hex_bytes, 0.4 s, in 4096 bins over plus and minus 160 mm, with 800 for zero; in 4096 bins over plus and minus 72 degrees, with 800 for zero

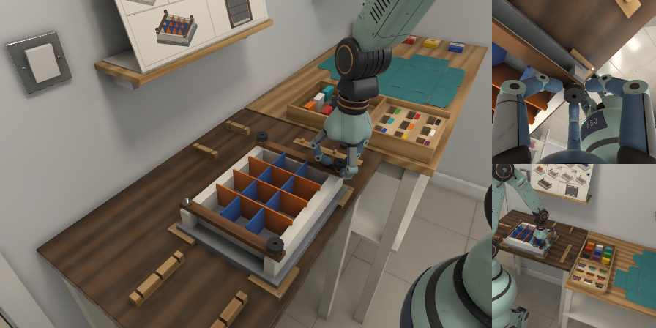R 200 470 593, -1 100 1, 90 1 -44, 38, tips 0 -27 132, 23 13 133, -23 13 132. Base. Camera 554, -1 61 79, 100 2 0

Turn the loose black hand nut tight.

7FE7FD8008067F8251BC1800800800800800800800800800800800800
